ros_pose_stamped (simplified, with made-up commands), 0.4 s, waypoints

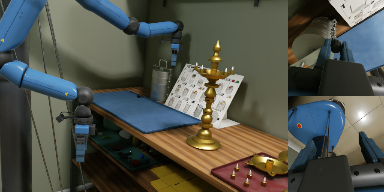R 190 -216 815, 0 0 -100, 0 -100 0, 94. L 666 480 1098, 1 0 -100, -26 -96 0, 24. Base. Camera 280 -1242 1308, 12 96 -24, 99 -11 8
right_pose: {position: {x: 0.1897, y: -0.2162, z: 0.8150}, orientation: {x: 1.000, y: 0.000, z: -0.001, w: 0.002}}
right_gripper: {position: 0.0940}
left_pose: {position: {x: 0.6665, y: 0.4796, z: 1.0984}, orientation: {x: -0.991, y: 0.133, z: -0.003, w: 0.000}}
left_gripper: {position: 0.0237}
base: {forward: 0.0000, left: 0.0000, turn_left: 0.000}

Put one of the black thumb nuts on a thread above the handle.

right_pose: {position: {x: 0.1897, y: -0.2165, z: 0.8150}, orientation: {x: 1.000, y: 0.000, z: -0.001, w: 0.002}}
left_pose: {position: {x: 0.6709, y: 0.4836, z: 1.0961}, orientation: {x: -0.991, y: 0.133, z: -0.003, w: 0.000}}
left_gripper: {position: 0.0139}
base: {forward: 0.0001, left: -0.0001, turn_left: 0.000}
